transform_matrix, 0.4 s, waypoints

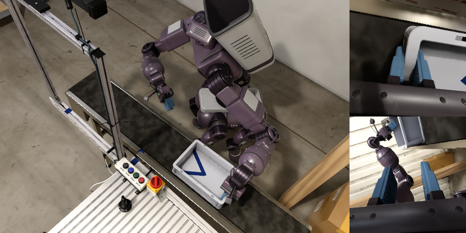R 462 278 130, -39 87 -31, 12 -28 -95, 40. L 216 752 54, 27 27 -93, 73 -68 1, 14. Camera 555 1171 1346, -8 -56 -82, -100 5 6
right matrix: 0.912 0.124 -0.390 0.462 0.409 -0.283 0.867 0.278 -0.003 -0.951 -0.309 0.130; gripper: 0.040
left matrix: 0.629 0.731 0.265 0.216 0.681 -0.682 0.268 0.752 0.376 0.012 -0.926 0.054; gripper: 0.014

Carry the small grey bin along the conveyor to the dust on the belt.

right matrix: 0.912 0.123 -0.391 0.462 0.410 -0.283 0.867 0.278 -0.004 -0.951 -0.308 0.130
left matrix: 0.626 0.738 0.251 0.216 0.688 -0.675 0.268 0.753 0.367 0.004 -0.930 0.052; gripper: 0.066
